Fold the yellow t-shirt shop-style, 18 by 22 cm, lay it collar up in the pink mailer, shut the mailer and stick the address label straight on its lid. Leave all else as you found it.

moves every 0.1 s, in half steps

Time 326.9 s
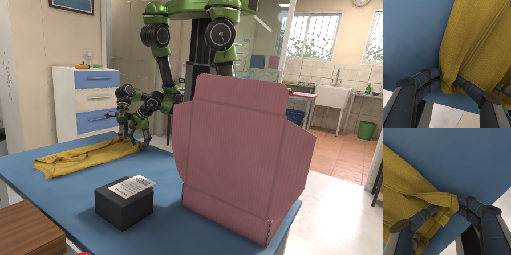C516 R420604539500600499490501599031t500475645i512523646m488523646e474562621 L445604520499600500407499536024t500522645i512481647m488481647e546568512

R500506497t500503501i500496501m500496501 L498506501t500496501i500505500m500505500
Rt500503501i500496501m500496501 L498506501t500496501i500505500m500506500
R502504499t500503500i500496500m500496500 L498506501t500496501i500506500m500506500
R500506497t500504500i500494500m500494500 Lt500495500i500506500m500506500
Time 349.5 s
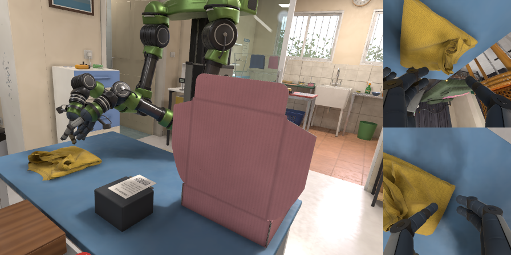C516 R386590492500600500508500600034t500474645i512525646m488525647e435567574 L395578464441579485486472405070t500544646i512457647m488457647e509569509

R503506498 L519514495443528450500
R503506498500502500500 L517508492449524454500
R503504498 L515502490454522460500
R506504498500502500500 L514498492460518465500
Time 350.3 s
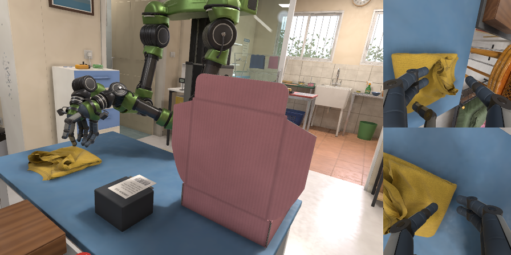C516 R387592491500600500510500600034t500474645i512525646m488525647e436567574 L400579460469585456451447431070t500544646i512457647m488457647e507568510

hold
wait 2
R501502502
R501506502498502501500
R500512500497502502500
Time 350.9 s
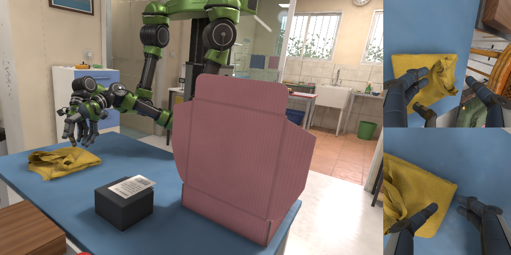C516 R387593491500600500510500600034t500474645i512525646m488525647e436567574 L400579460469585456451447431070t500544646i512457647m488457647e507568510

R500516500497502502500
R500518500497502502500
R500520500497502502500
R500520500495502504500
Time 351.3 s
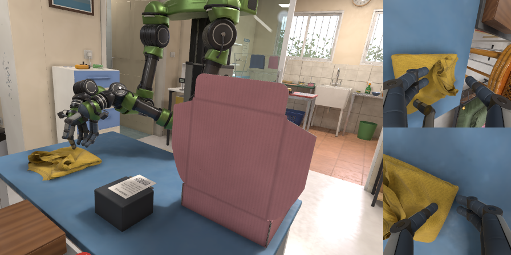C516 R387596490499600498511502599034t500474645i512525646m488525647e437568576 L400579460469585456451447431070t500544646i512457647m488457647e507568510

R499518498495502504500
R499518498495504504500
R499518498
R500516500497502502500
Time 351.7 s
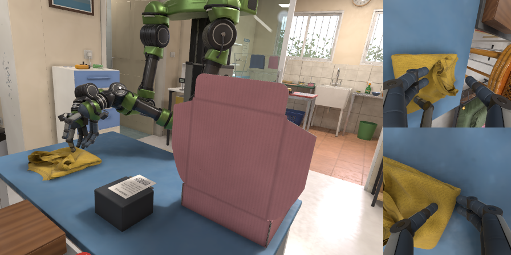C516 R386599490497600495513505599034t500474645i512525646m488525647e438568578 L400579460469585456451447431070t500544646i512457647m488457647e507568510

R500512500
hold
hold
hold
hold
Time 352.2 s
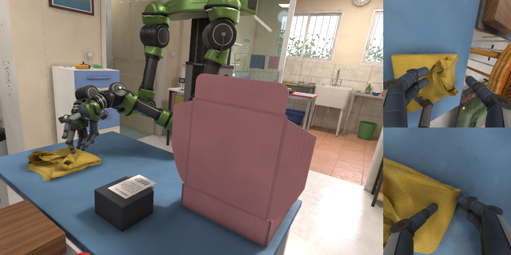C516 R386601490496600494513506599034t500474645i512525646m488525647e439569579 L400579460469585456451447431070t500544646i512457647m488457647e507568510

R501502502
R501504502
R503506500t500499500
R503506500
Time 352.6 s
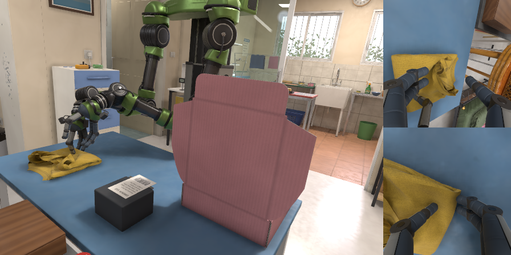C516 R386602490496600494513506599035t500474645i512525646m488525647e439569579 L400579460469585456451447431070t500544646i512457647m488457647e507568510

R503506500
R500506500
Rt500500501
hold
R501502502
R501504502
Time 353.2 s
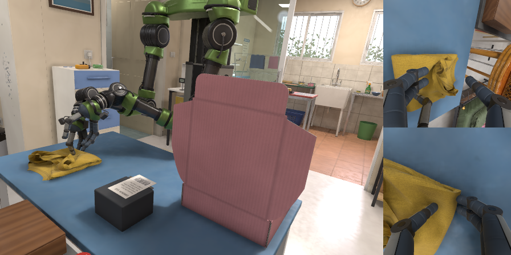C516 R386603490496600494513507599034t500474646i512525646m488525647e439569579 L400579460469585456451447431070t500544646i512457647m488457647e507568510

hold
hold
Rt500499500
R501504502
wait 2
Rt500501500i500499500m500498500
R502504499t500505500i500495500m500495500
Rm500495500
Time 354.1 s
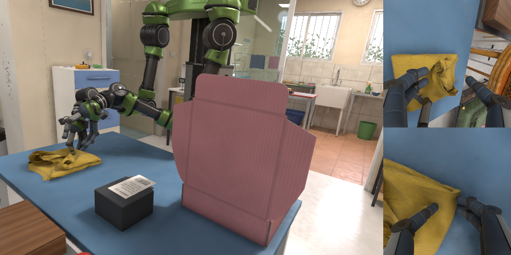C516 R386603490496600494513507599030t500476645i512523646m488523647e439569579 L400579460469585456451447431070t500544646i512457647m488457647e507568510

R502504496t500505500i500495500m500495500
R500506497t500505500i500495500m500495500
R500506497t500505500i500495500m500495500
R500504497t500505500i500495500m500494500
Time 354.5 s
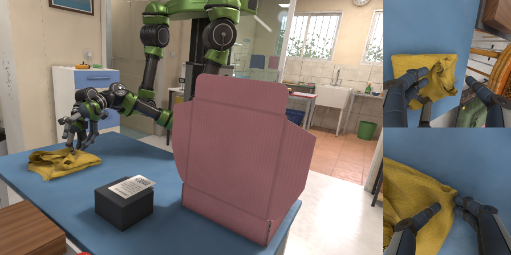C516 R386603489496600493513507599022t500479645i512519647m488518647e439569578 L400579460469585456451447431070t500544646i512457647m488457647e507568510

R500504497t500499500i500495500m500494500
R500506497t500499500i500495500m500494500
R502506496i500494500m500494500
R502504496i500494499m500494499
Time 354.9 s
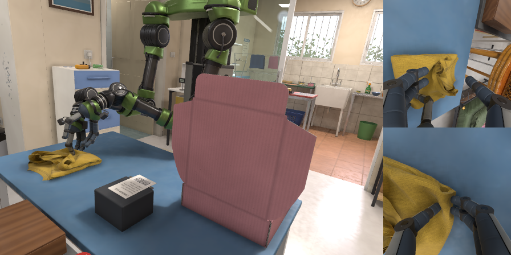C516 R385603488496600494513507599016t500480645i512515647m488512647e438568578 L400579460469585456451447431070t500544646i512457647m488457647e507568510

R501504494i500494499m500493499
R501504494i500494500m500494500
Rm500494500
Ri500494500m500494500
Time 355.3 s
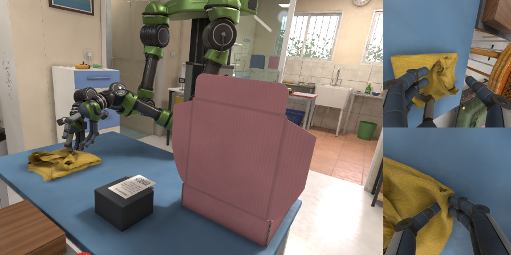C516 R385603487496600494513507599011t500480645i512509647m488507648e438568577 L400579460469585456451447431070t500544646i512457647m488457647e507568510

Ri500493499m500493499
Ri500493499
R501506502i500493499
Rt500508498i500493497m500491496
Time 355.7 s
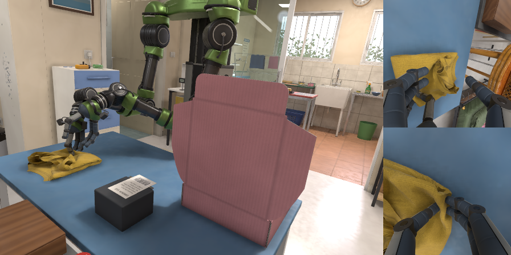C516 R385603487496600494513507599008t500479645i512504647m488503648e438568577 L400579460469585456451447431070t500544646i512457647m488457647e507568510

Rt500520492i500485492m500482491
Rt500530485i500477486m500475485
Rt500530484i500477486m500475484
hold
hold
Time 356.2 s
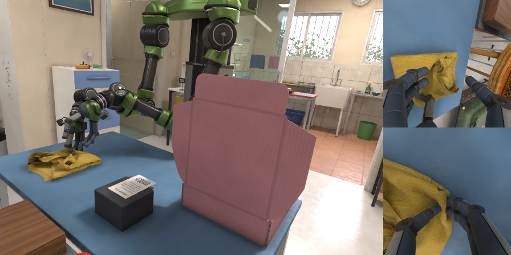C516 R385603487496600494513507599003t500482644i512502646m488502647e438568577 L400579460469585456451447431070t500544646i512457647m488457647e507568510

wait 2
L500504500
L500508500
L500512500500502500500
L500514500
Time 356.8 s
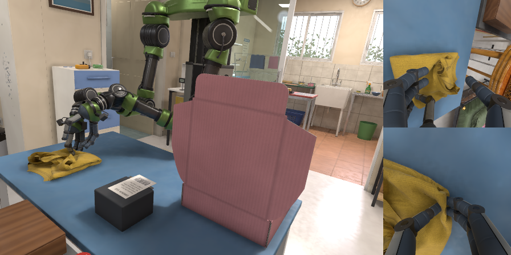C516 R385603487496600494513507599003t500482644i512502646m488502647e438568577 L400581460469585456451447431070t500544646i512457647m488457647e507568510

L500516500
L500518500
L497520500
L496520498
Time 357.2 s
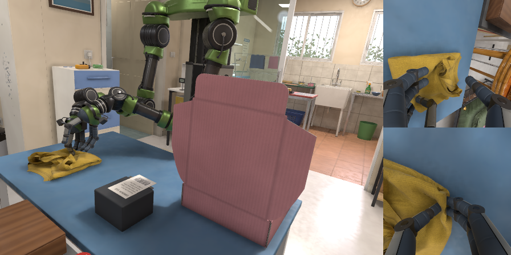C516 R385603487496600494513507599003t500482644i512502646m488502647e438568577 L400584460469585456451447431070t500544646i512457647m488457647e508568510

L495522497
L496522495
L495522494
L494522492
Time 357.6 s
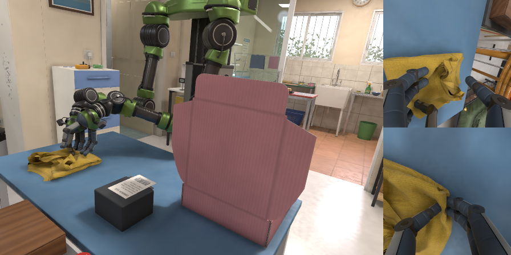C516 R385603487496600494513507599003t500482644i512502646m488502647e438568577 L399587459469585456451447431070t500544646i512457647m488457647e508568510

L491522492
L491520489502500499500
L488518484
L485516481
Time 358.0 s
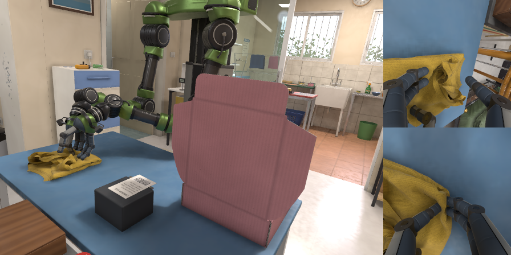C516 R385603487496600494513507599003t500482644i512502646m488502647e438568577 L397592457470585457450447431070t500544646i512457647m488457647e506568509

L483510478
L483504478
L481500476
L484498477
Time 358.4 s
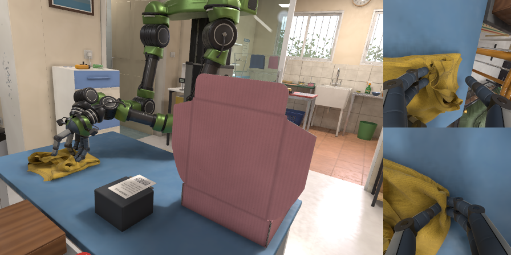C516 R385603487496600494513507599003t500482644i512502646m488502647e438568577 L393593453470585457450448431070t500544646i512457647m488457647e503567508

L483496475
L483496475
L483494475
L484492477
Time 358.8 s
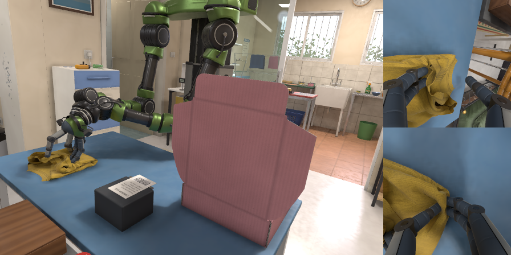C516 R385603487496600494513507599003t500482644i512502646m488502647e438568577 L390592448470585457450448431070t500544646i512456647m488457647e499566506

L486488476502500499500i500501500
L486486476
L484484477504502499500
L486486478
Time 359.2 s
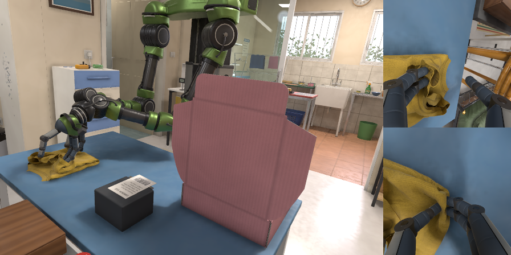C516 R385603487496600494513507599003t500482644i512502646m488502647e438568577 L388590444470586458450449430070t500544646i512457647m488457647e495565504

L487488477502500499500
L486492476502500499500
L486496476
L483498475
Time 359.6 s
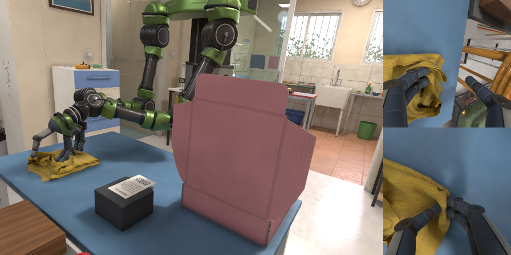C516 R385603487496600494513507599003t500482644i512502646m488502647e438568577 L385589440471587460449450430070t500544646i512457647m488457647e491563502

L486502476
L486502476
L487502477
L486504478
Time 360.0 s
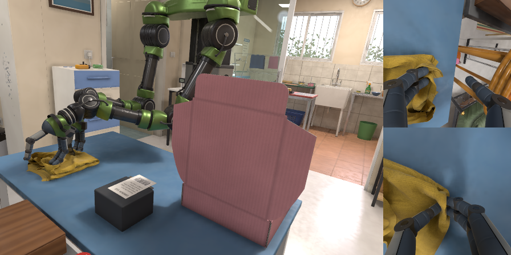C516 R385603487496600494513507599003t500482644i512502646m488502647e438568577 L382590435471587460449450430070t500544646i512457647m488457647e488562500

L488506481
L489506483
L492508483
L492508486
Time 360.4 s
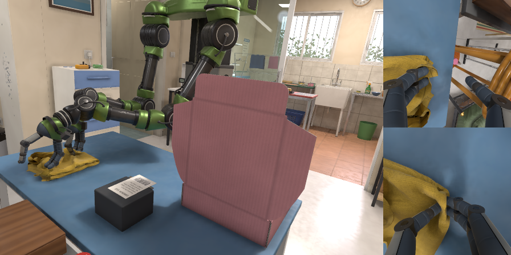C516 R385603487496600494513507599003t500482644i512502646m488502647e438568577 L380591432471587460449450430070t500544646i512457647m488457647e486560498

L493508488
L495506491
L497506492
L498504494
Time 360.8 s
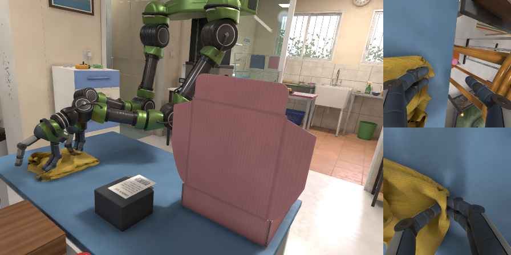C516 R385603487496600494513507599003t500482644i512502646m488502647e438568577 L379592430471587460449450430070t500544646i512457647m488457647e485559497

L498504497
L499502498
hold
hold
hold
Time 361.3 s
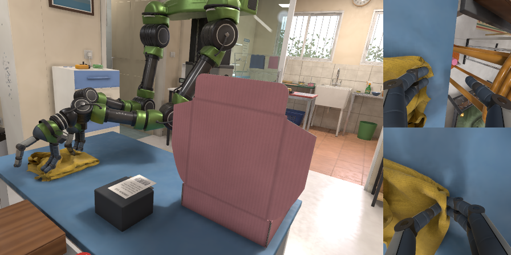C516 R385603487496600494513507599003t500482644i512502646m488502647e438568577 L378593430471587460449450430070t500544646i512457647m488457647e484559497

L503488500
L503478500
L502466503
L504458505
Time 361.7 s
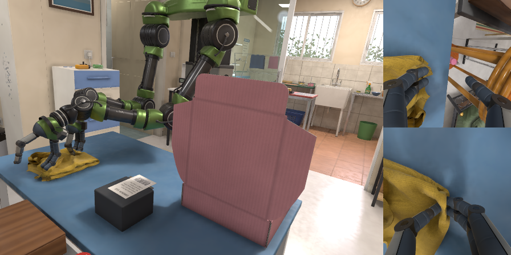C516 R385603487496600494513507599003t500482644i512502646m488502647e438568577 L379589430470587460449450430070t500544646i512457647m488457647e484559496

L505456509
L509462511502500499500
L512470516503500498500
L515476519506500495500
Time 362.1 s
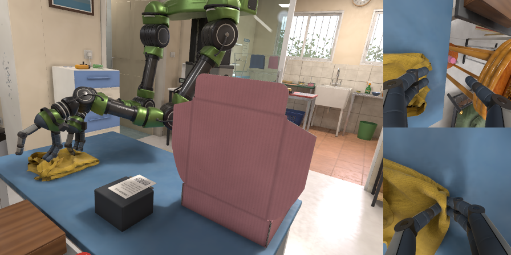C516 R385603487496600494513507599003t500482644i512502646m488502647e438568577 L380583432471587461449451429070t500544646i512457647m488457647e484559497

L518480526506498495500
L523482533506498495500
L528482539506500495500
L532484544506500495500
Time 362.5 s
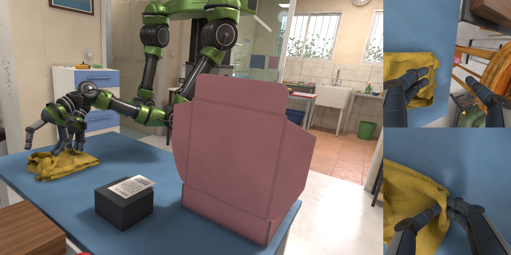C516 R385603487496600494513507599003t500482644i512502646m488502647e438568577 L383580437474589464448455427070t500544646i512457647m488457647e486560499

L535486551506500495500
L539490556506500495500
L539492556506500495500
L538496552506500495500
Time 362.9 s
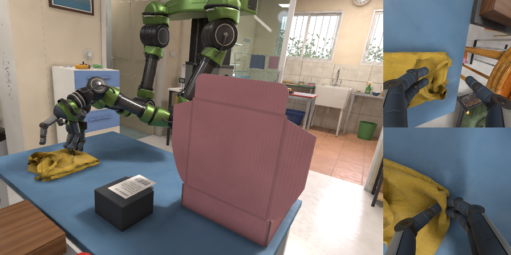C516 R385603487496600494513507599003t500482644i512502646m488502647e438568577 L390578446476591467447459426070t500544646i512457647m488457647e490563502

L532498544
L526498536505498496500
L514498522
hold
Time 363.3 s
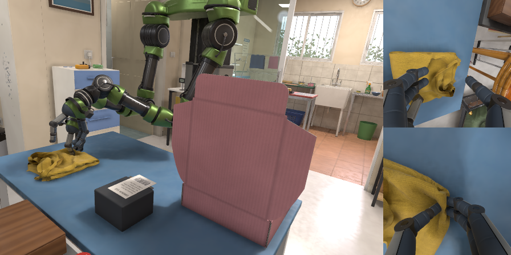C516 R385603487496600494513507599003t500482644i512502646m488502647e438568577 L394578453478593469446462424070t500544646i512457647m488457647e494564504

L502500503
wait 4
L503500500500502503500
L504502502501502504500
L504502502502502506500
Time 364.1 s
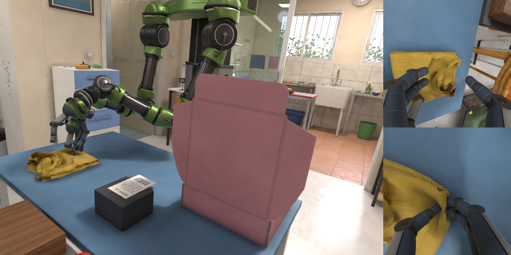C516 R385603487496600494513507599003t500482644i512502646m488502647e438568577 L395578453477593470446462425070t500544646i512457647m488457647e494565504

L502502503502502509500
L502504503502502509500
L502508503503502510500
L502508503504502512500
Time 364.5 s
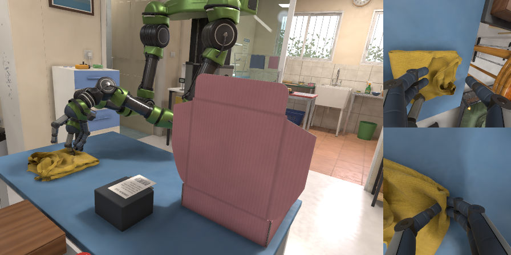C516 R385603487496600494513507599003t500482644i512502646m488502647e438568577 L395579454472592471447461425070t500544646i512457647m488457647e497565505

L501510504504502515500
L501510504504504515500
L501514504504504515500
L498516504505504516500
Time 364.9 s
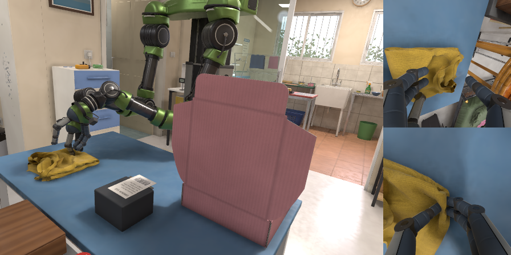C516 R385603487496600494513507599003t500482644i512502646m488502647e438568577 L395581454465590474449458425070t500544646i512457647m488457647e501567506

L497518505505504519500
L497520505505504519500
L497520505505504519500
L495522507505504516500
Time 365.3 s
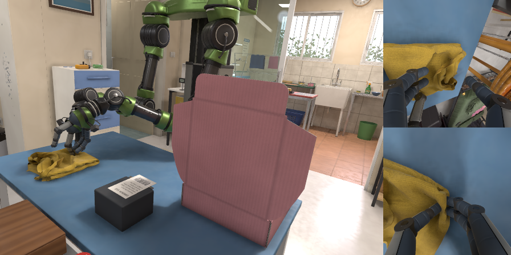C516 R385603487496600494513507599003t500482644i512502646m488502647e438568577 L394584455455586477452455424070t500544646i512457647m488457647e507568507

L492524506504504515500
L489528506501504512500
L485530504500504510500
L481528502497504510500
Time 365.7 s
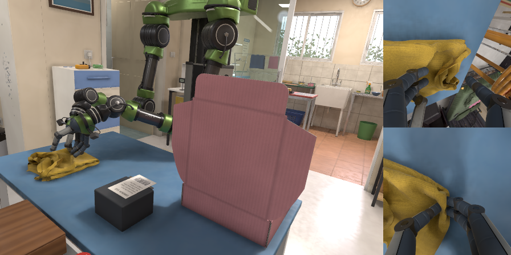C516 R385603487496600494513507599003t500482644i512502646m488502647e438568577 L391589456447582480454453425070t500544646i512457647m488457647e509569507

L477526500499504508500
L475518497499506508500
L474508493
L473502488498506504500
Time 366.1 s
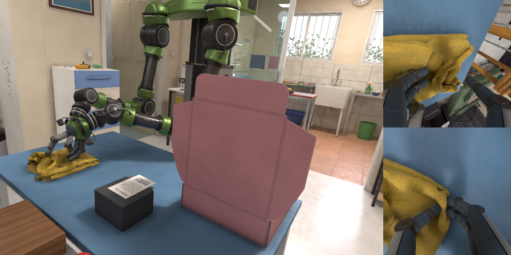C516 R385603487496600494513507599003t500482644i512502646m488502647e438568577 L387593455442580481454450426070t500544646i512457647m488457647e508568507

L470500485
L469498483497504500500
L471496482
L472492484499502496500
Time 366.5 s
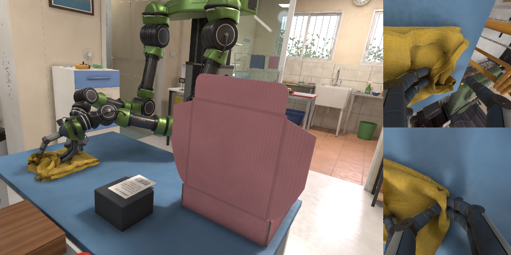C516 R385603487496600494513507599003t500482644i512502646m488502647e438568577 L381593453442579482453449428070t500544646i512457647m488457647e503567505

L472488484498502494500
L472486484499502493500
L474486483499502493500
L472488481499500493500
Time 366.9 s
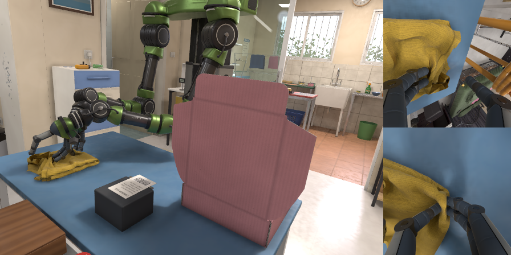C516 R385603487496600494513507599003t500482644i512502646m488502647e438568577 L376591449445582482450451429070t500544646i512457647m488457647e496565502

L472492481498500494500
L472496481498500494500
L472498481498500494500
L474500483498498494500
